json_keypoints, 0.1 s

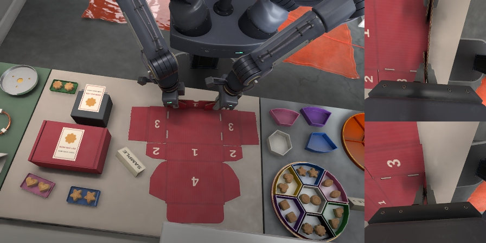R 427 -211 39, 1 21 -98, -100 5 0, 7. L 431 -59 39, -1 -21 -98, -100 3 0, 7. Base. Camera 860 -251 811, -42 7 -90, 2 100 7
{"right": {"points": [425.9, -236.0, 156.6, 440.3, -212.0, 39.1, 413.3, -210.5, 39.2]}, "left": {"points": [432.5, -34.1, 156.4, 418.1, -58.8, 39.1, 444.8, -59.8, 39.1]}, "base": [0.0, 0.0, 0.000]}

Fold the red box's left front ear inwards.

{"right": {"points": [428.4, -237.0, 156.2, 463.5, -214.0, 38.9, 396.6, -210.7, 38.7]}, "left": {"points": [432.4, -33.8, 156.3, 420.8, -58.5, 39.0, 440.8, -59.4, 38.9]}, "base": [0.0, 0.1, 0.000]}
